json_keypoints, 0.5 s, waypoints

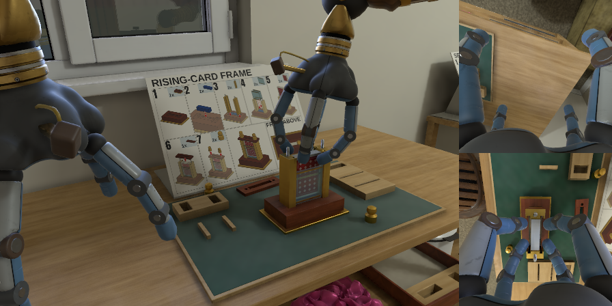R 612 -281 893, 3 26 -96, 65 -74 -18, 45, tips 0 -33 179, 32 1 178, 1 31 178, -32 -1 179. L 547 143 906, 1 -10 -100, -83 56 -7, 195, tips 0 110 179, 110 0 179, 0 -110 179, -110 0 179. Base. Camera 154 155 1127, 81 -47 -35, -52 -85 -5
{"right": {"points": [608.6, -312.8, 1008.6, 590.6, -257.1, 899.0, 632.9, -305.2, 886.9], "thumb": [0.0, -33.4, 178.6], "index": [32.1, 1.0, 178.1], "middle": [1.2, 31.4, 178.3], "ring": [-31.8, -1.1, 178.5]}, "left": {"points": [544.8, 154.6, 1025.7, 457.4, 202.8, 899.1, 635.8, 82.9, 913.5], "thumb": [0.0, 109.8, 178.8], "index": [109.8, 0.0, 178.8], "middle": [0.0, -109.8, 178.8], "ring": [-109.8, 0.0, 178.8]}, "base": [0.0, 0.0, 0.000]}

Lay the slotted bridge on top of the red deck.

{"right": {"points": [616.4, -309.4, 1079.1, 587.3, -249.2, 970.1, 650.0, -309.6, 955.8], "thumb": [0.0, -44.0, 178.6], "index": [43.8, -0.3, 178.6], "middle": [0.5, 44.0, 178.4], "ring": [-44.2, -0.7, 178.6]}, "left": {"points": [544.9, 154.4, 1026.0, 458.3, 204.0, 899.4, 634.8, 81.4, 913.9]}, "base": [0.3, 0.0, 0.000]}
